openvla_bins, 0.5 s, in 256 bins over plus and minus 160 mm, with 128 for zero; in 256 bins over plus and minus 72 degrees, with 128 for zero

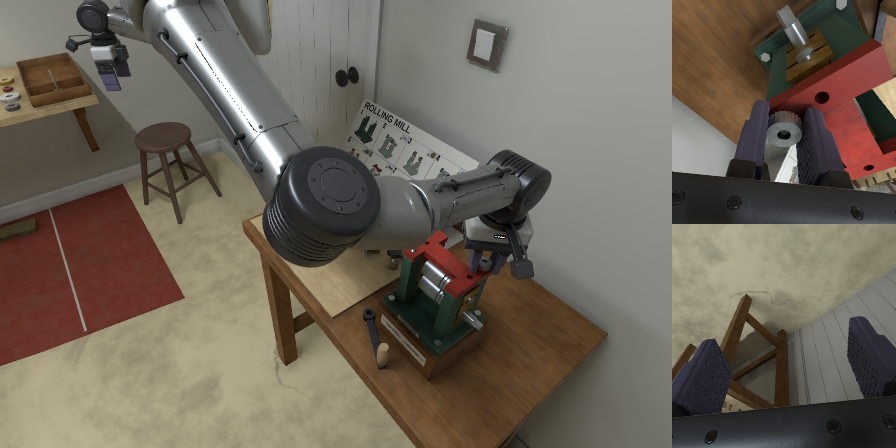R -645 -428 1180, 0 74 67, -11 -67 73, 94. L 260 66 698, 0 74 67, -99 -11 12, 26. Base. Camera 767, 0 -74 -67

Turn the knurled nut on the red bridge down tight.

128 128 128 128 128 128 255 128 128 128 128 158 156 111 128 128 128
